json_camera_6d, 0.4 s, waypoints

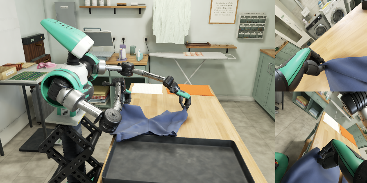R -100 85 1552, 1 93 36, 26 -35 90, 0, tips 15 34 124, 22 48 125, 2 46 125, -12 47 122, -27 49 110. L 325 113 1561, 10 93 36, -99 6 13, 0, tips 16 -39 124, 24 -54 127, 4 -50 126, -12 -47 122, -28 -49 110. Base. Camera 879, 0 -93 -37
{"right": {"position": [-0.100, 0.085, 1.552], "rotation": [-0.966, -0.083, 0.244, 0.257, -0.351, 0.900], "gripper": 0.000, "thumb": [0.015, 0.034, 0.124], "index": [0.022, 0.048, 0.125], "middle": [0.002, 0.046, 0.125], "ring": [-0.012, 0.047, 0.122], "little": [-0.027, 0.049, 0.110]}, "left": {"position": [0.325, 0.113, 1.561], "rotation": [-0.096, 0.370, -0.924, -0.990, 0.061, 0.127], "gripper": 0.000, "thumb": [0.016, -0.039, 0.124], "index": [0.024, -0.054, 0.127], "middle": [0.004, -0.050, 0.126], "ring": [-0.012, -0.047, 0.122], "little": [-0.028, -0.049, 0.110]}, "base": [0.000, 0.000, 0.000]}

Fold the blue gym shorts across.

{"right": {"position": [-0.075, 0.109, 1.548], "rotation": [-0.962, -0.090, 0.258, 0.273, -0.349, 0.897], "gripper": 0.000, "thumb": [0.019, 0.067, 0.109], "index": [0.019, 0.031, 0.117], "middle": [0.005, 0.038, 0.120], "ring": [-0.012, 0.048, 0.122], "little": [-0.027, 0.049, 0.110]}, "left": {"position": [0.329, 0.116, 1.562], "rotation": [-0.095, 0.366, -0.926, -0.986, 0.091, 0.138], "gripper": 0.000, "thumb": [0.019, -0.071, 0.108], "index": [0.019, -0.033, 0.117], "middle": [0.005, -0.040, 0.120], "ring": [-0.012, -0.047, 0.121], "little": [-0.028, -0.049, 0.110]}, "base": [0.000, 0.000, 0.000]}
